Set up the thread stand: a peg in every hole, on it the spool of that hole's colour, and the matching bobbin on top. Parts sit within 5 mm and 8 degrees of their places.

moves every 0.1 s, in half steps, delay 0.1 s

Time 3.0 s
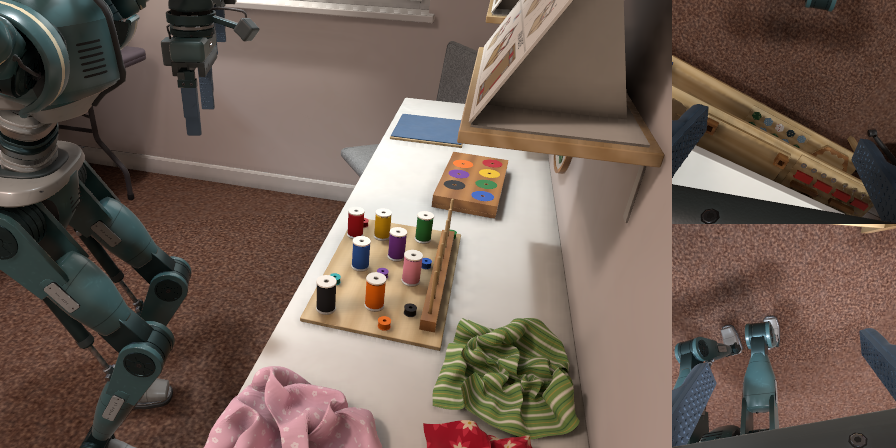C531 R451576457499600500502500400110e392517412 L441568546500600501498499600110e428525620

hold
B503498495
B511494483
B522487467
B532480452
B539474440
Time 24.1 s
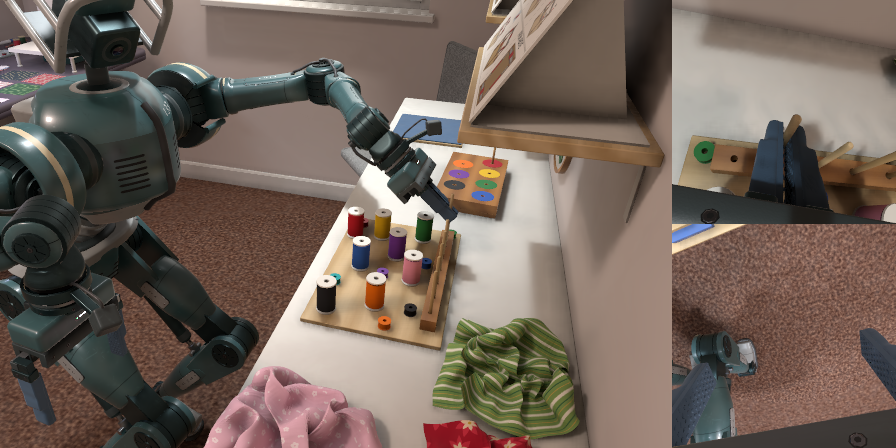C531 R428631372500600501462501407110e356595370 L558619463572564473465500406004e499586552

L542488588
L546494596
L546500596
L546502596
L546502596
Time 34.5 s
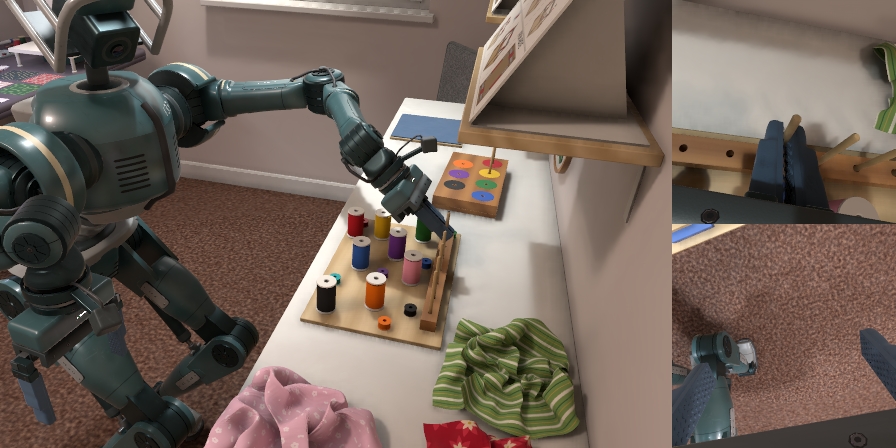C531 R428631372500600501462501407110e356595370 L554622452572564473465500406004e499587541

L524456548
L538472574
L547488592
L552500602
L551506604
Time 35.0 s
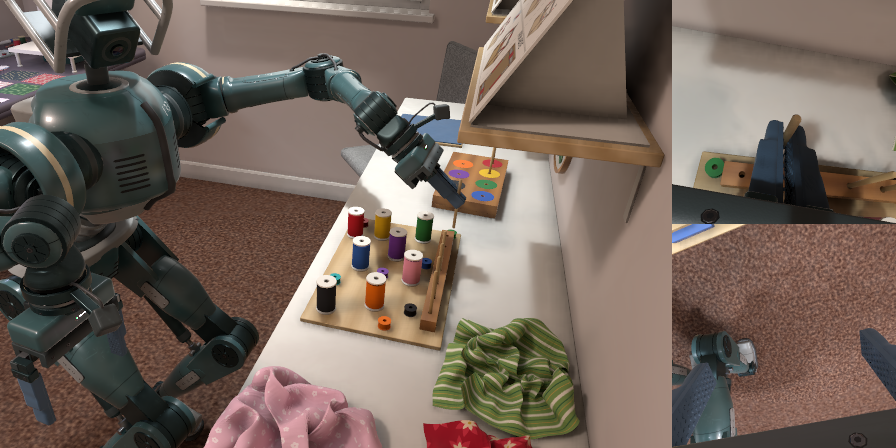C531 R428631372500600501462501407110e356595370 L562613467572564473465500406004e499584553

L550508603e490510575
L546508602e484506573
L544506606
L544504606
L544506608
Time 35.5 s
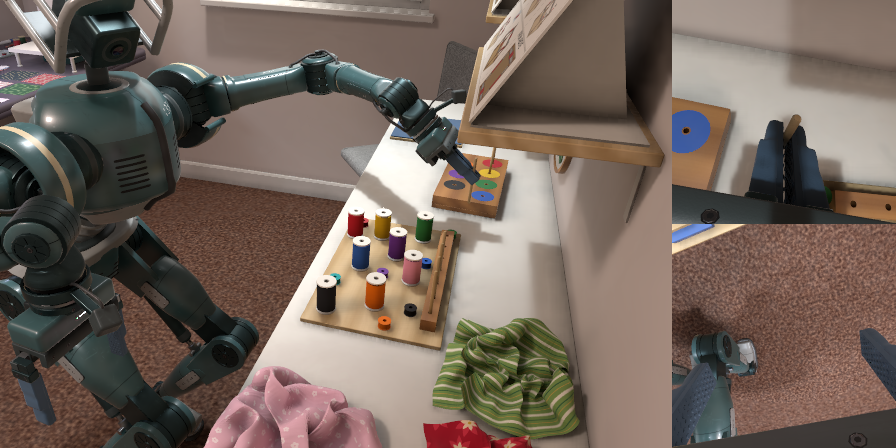C531 R428632372500600501462501407110e356596370 L575615494572564473465500406004e496587573

L543506605
L546510600
L550514591
L543514565
L532514536
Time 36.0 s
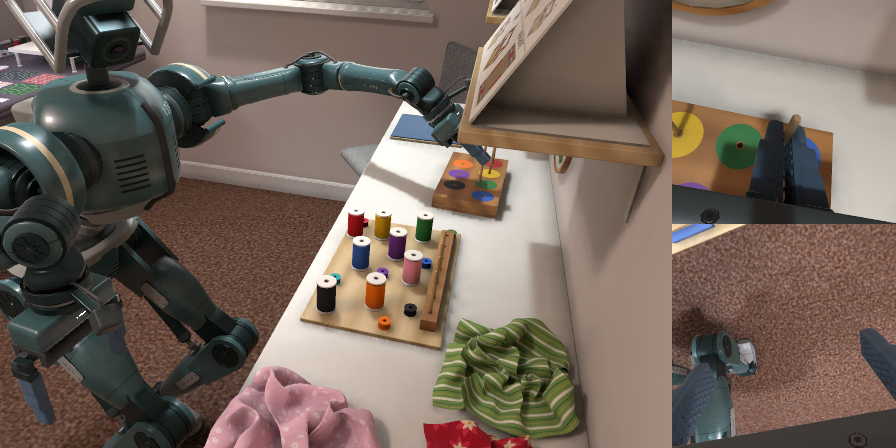C531 R428631372500600501462501407110e356595370 L587617521571564472465499407004e491591586

L519508513501498498500
hold
hold
hold
L500504500
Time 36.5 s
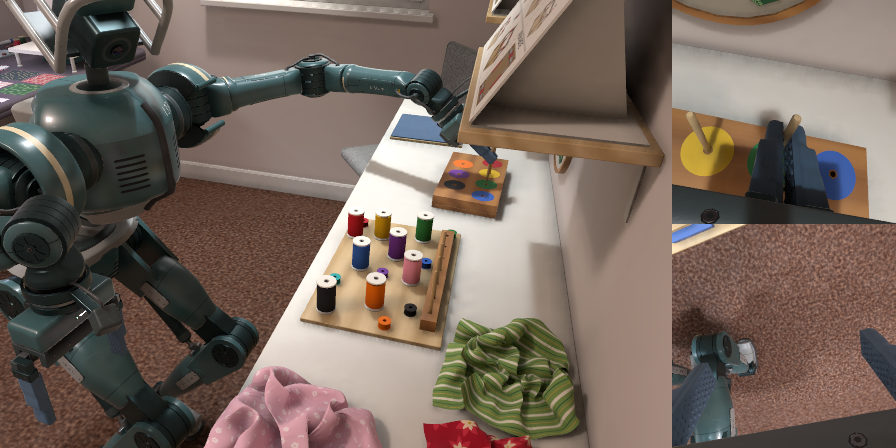C531 R428631372500600501462501407110e356595370 L592619526572564473465500406004e491593585

L500506500
L500512500
L498516499
L498520499e499498502
L500524500
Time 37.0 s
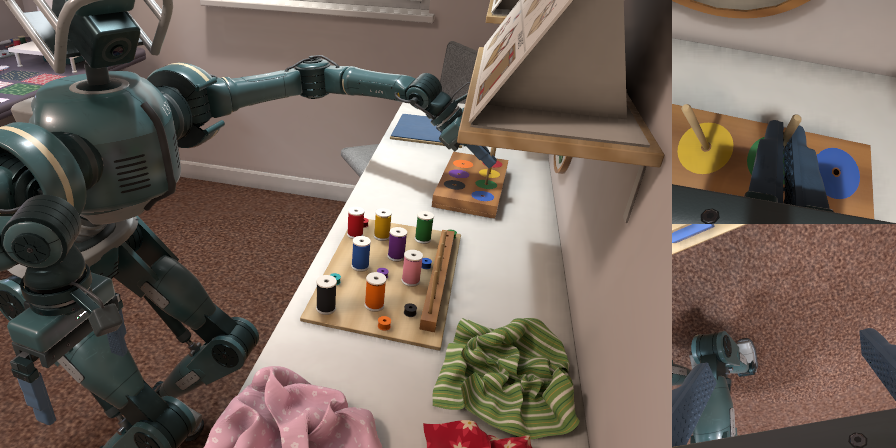C531 R428631372500600501462501407110e356595370 L592622526572564473465500406004e491593585

L500522500
L500518500499500502500
L500508500
hold
hold
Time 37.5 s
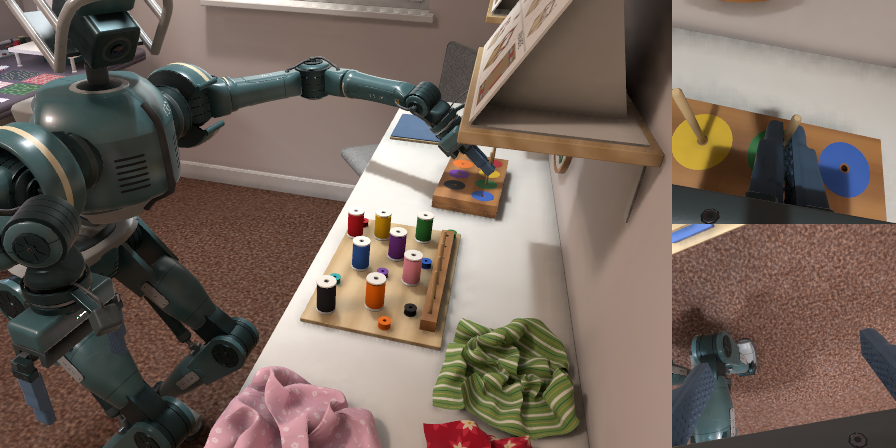C531 R428631372500600501462501407110e356595370 L592626526572564473465499406004e491594586

hold
hold
L500502500500500500513
hold
hold
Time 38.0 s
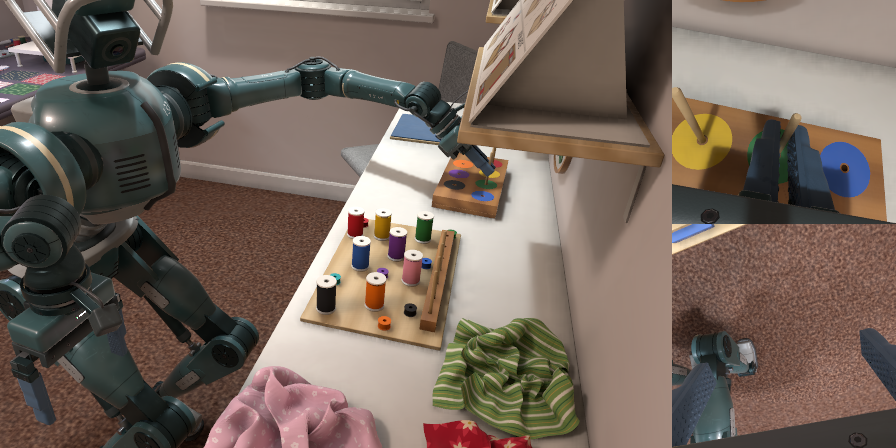C531 R428631372500600501462501407110e356595370 L592626526572564473465500406013e491594586

hold
hold
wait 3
L499498502
hold
hold
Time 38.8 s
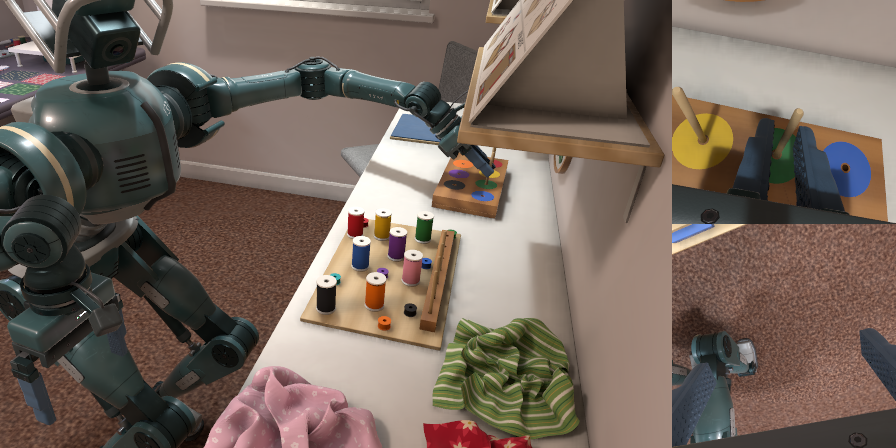C531 R428631372500600501462501407110e356595370 L592626526572564473465500406017e491594586

hold
L490488503
L479474506
L460452506
L445440500
L436440478500498500500
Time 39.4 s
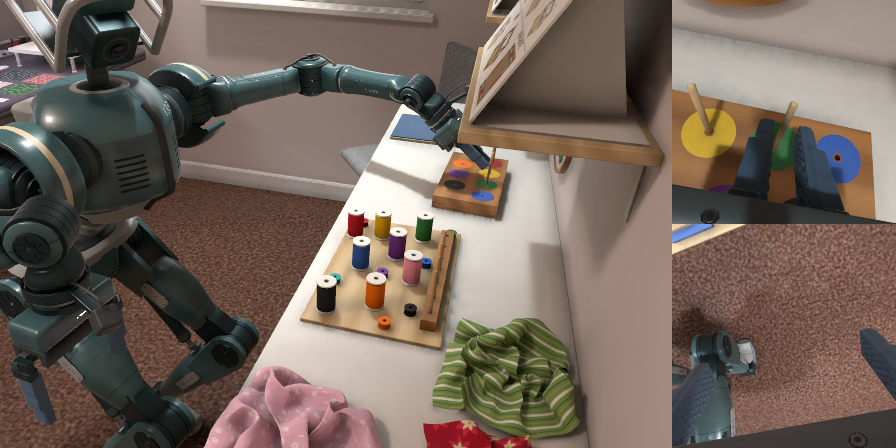C531 R428631372499600501462501407110e356595370 L587621527572564473465499406017e489592589

L432456452500498500507
L438476426500496500500
L443490411499496502500
L449502400501496503500e525480451
L454508400502496501500e529482440
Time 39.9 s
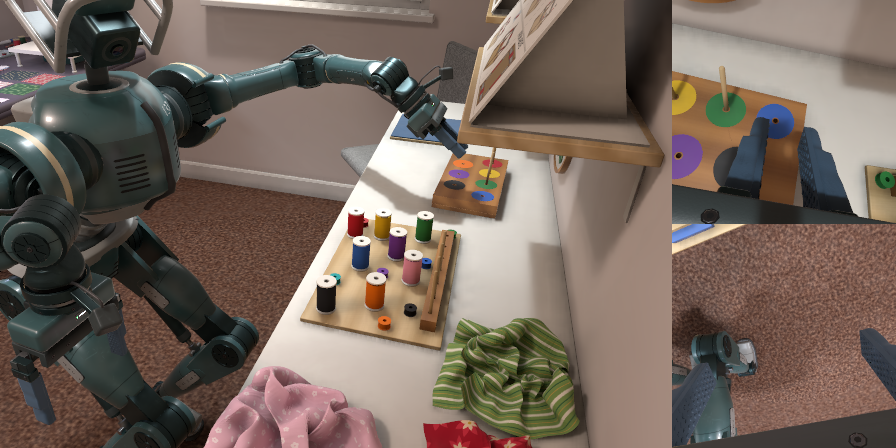C531 R428631372499600501462501407110e356595370 L570611513573564475468499405024e489588589

L456510401500496500500e529486434
L455512402500496500500e526488431
L454510400500496500500
L455508402500496500500
L457510403500494500500
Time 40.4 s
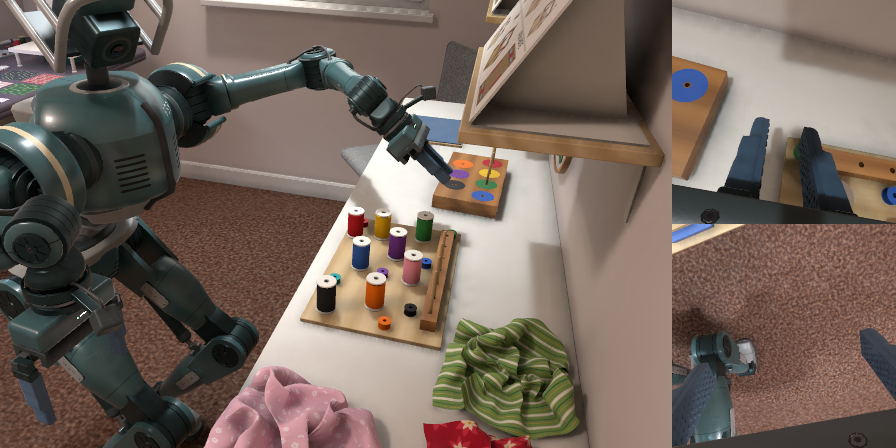C531 R428632372499600501462501407110e356595370 L558613487574564478472500404024e496584571

L457510403500494500500
L456510401e506488401
L457510401500496500500
L461512402500496500500
L468516407500496500500
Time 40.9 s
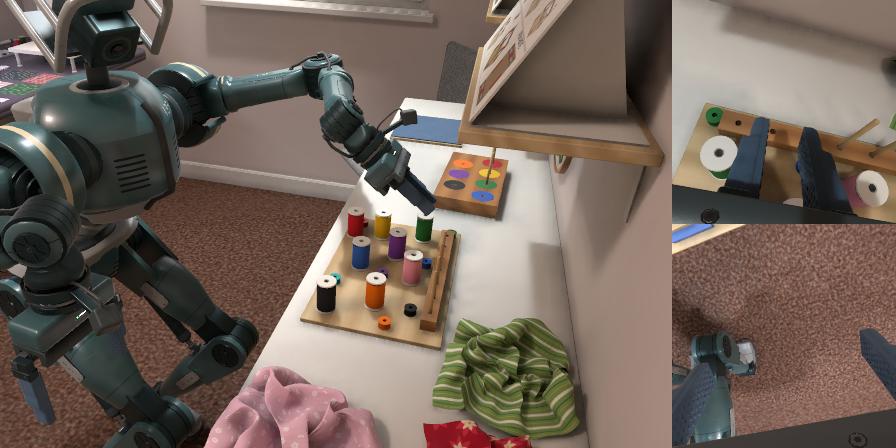C531 R428631372500600501462501407110e356595370 L546616461575564482476500403024e499582546

L483516431
L496512456500498500500
L503506480
hold
hold
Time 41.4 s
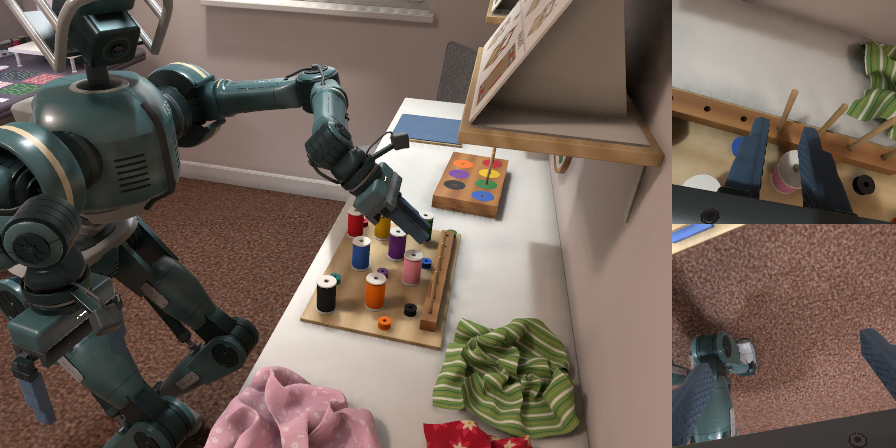C531 R428631372499600501462501407110e356595370 L542619445575564484479500402024e496584530

hold
L513514498
L527526496
L534532494
L534530493500500500493
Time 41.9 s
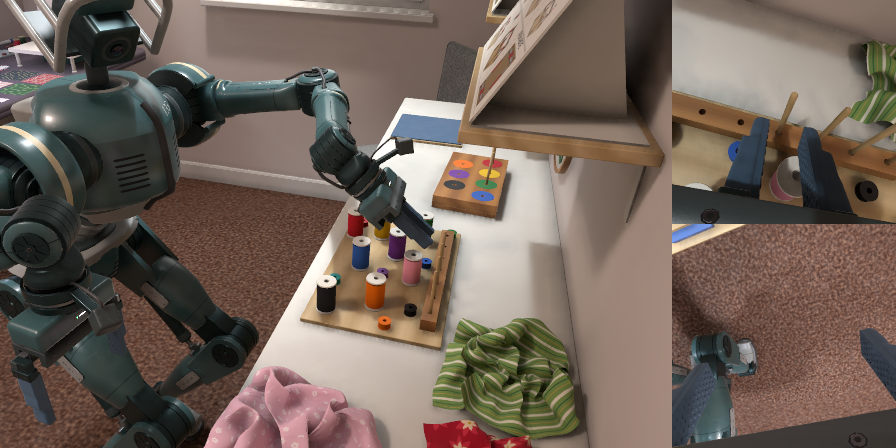C531 R428631372500600501462501407110e356595370 L545622445575564484479500402024e496586529

L528524493
L520518496
L511508498
L504504499
hold
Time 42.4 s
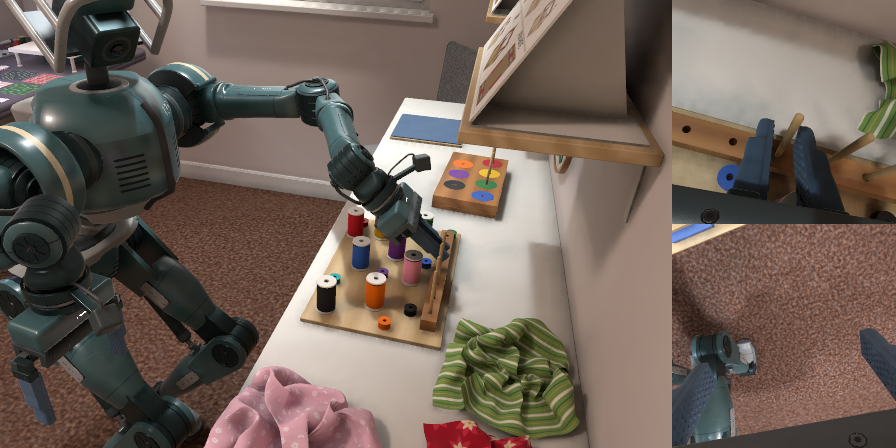C531 R428631372500600501462501407110e356595370 L551627443575565484479500402017e496590526

L500500500500500500483
hold
hold
hold
hold
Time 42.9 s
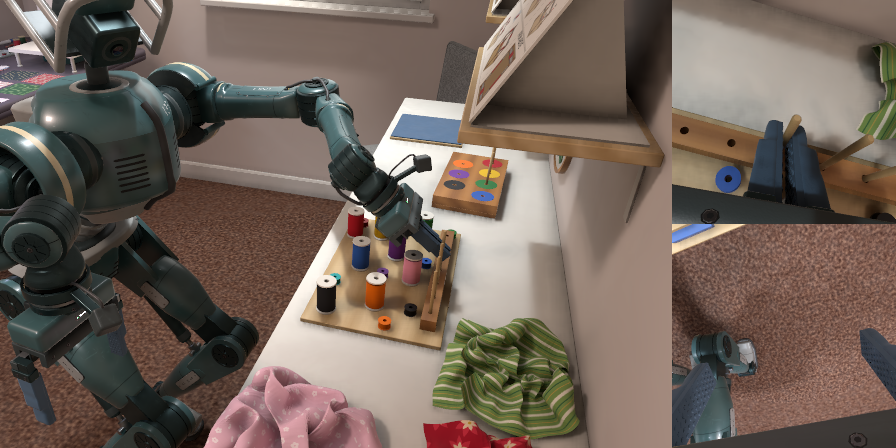C531 R428631372500600501462501407110e356595370 L551627443575565484479500402004e496590526

hold
L500490500
L500478500
L500464500
L503462505
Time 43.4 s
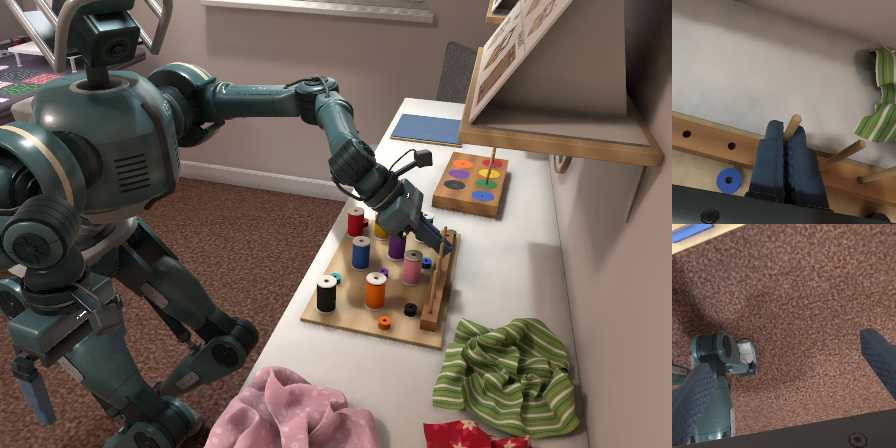C531 R428631372500600501462501407110e356595370 L551624443575565484479500402004e496589526

L510462520500502500500
L521470543498504499500
L531478570498504499500
L540488587500504500500
L544496595500506500500e510500594
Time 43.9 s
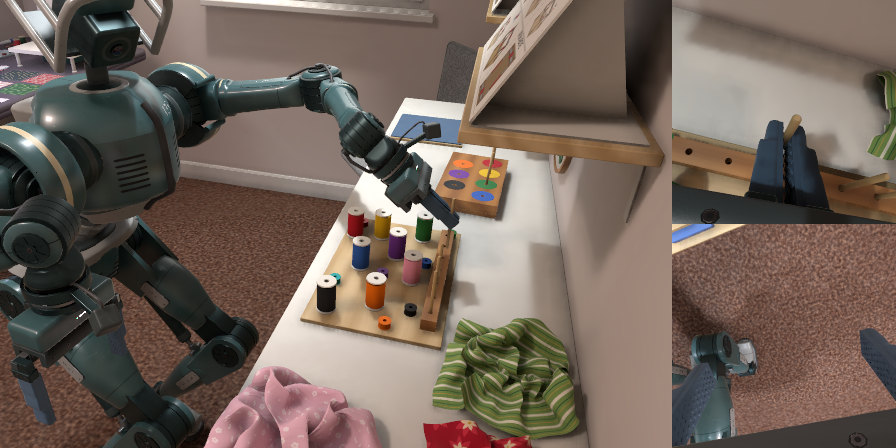C531 R428631372500600501462501407110e356595370 L556616454575564482476500403004e498585535

L545502598500506500500e504500594
L545504598500506500500
L544502595500506500500
L546502596500506500500
L546502596500506500500
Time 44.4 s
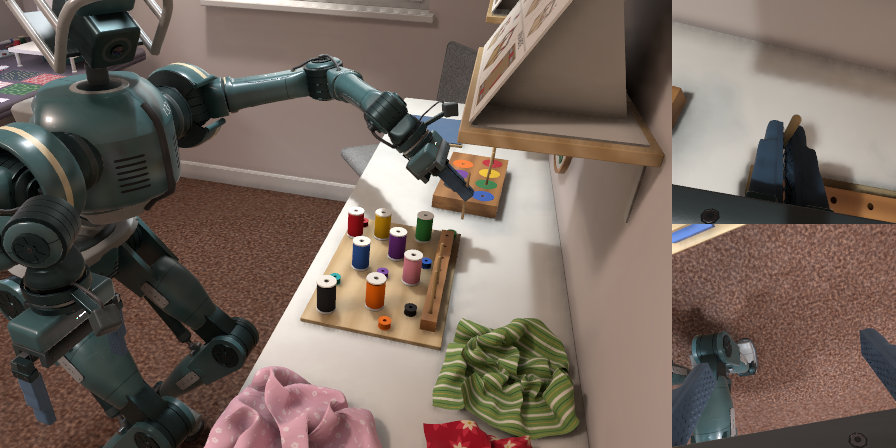C531 R428631372500600501462501407110e356595370 L569616480573564477471500404004e499586560

L548504596500506500500
L548504596500504500500
L549506593500504500500e485508550
L546508583500504500500e487506540
L536510561
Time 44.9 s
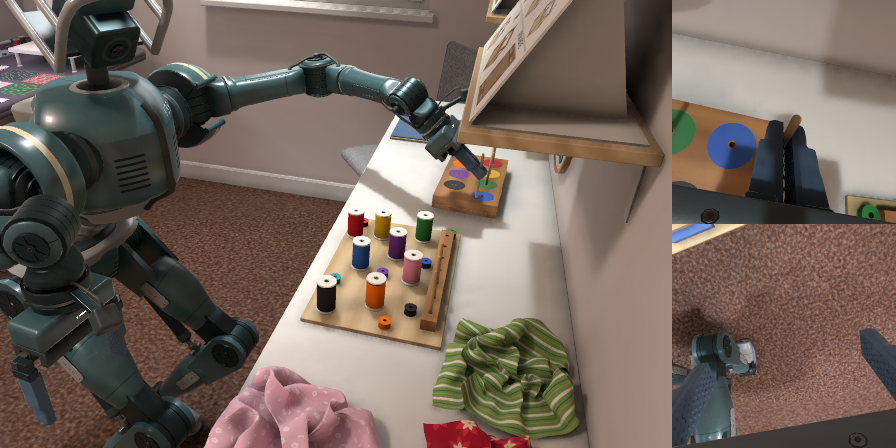C531 R428631372500600501462501407110e356595370 L581618504572564474466499406004e495590577

L526510536500502500500
L514506515
hold
hold
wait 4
L501500498
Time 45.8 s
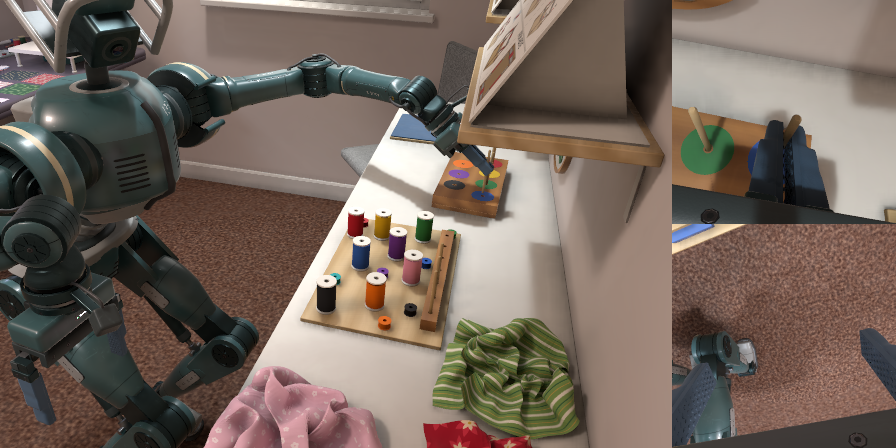C531 R428631372500600501462501407110e356595370 L586619511572564473465499406004e494591580

hold
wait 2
L500502500
L502506501
L502512501
L500516500
